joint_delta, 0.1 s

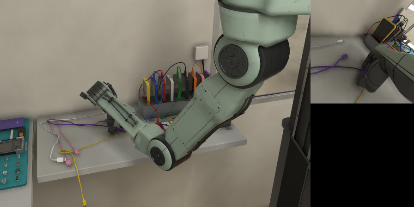R joints 48 27 78 -36 -93 80, 404 -541 847, 9 -8 -99, -67 -74 0, 5, tips 22 39 128, 24 74 130, 8 52 90, -14 48 80. Torso joints 645. Camera 285 672 1612, -2 -88 -47, -100 2 -1

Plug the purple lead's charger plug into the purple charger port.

R500499498501501500496t500504500i501495500m500500499r500500499
